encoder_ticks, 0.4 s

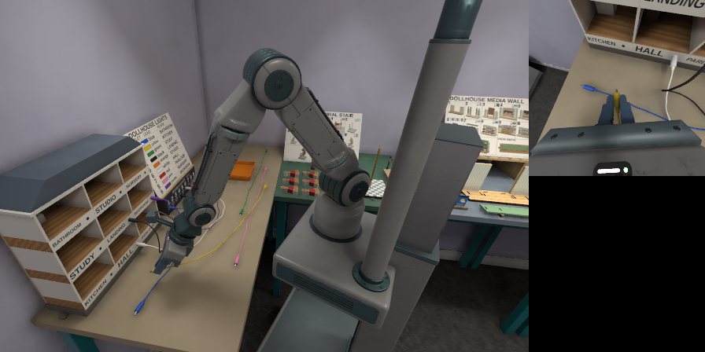R joints -58 35 -12 124 -11 -12 20, 430 393 867, 42 39 -82, 67 -74 0, 11. Torso joints 515. Base. Camera -57 652 1426, 45 -75 -49, -86 -52 2
1388,2441,1912,3453,1922,1907,2271,11,515,0,0,2048

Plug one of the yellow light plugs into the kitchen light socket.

1179,2599,1705,3313,2185,1920,2333,0,515,0,0,2048
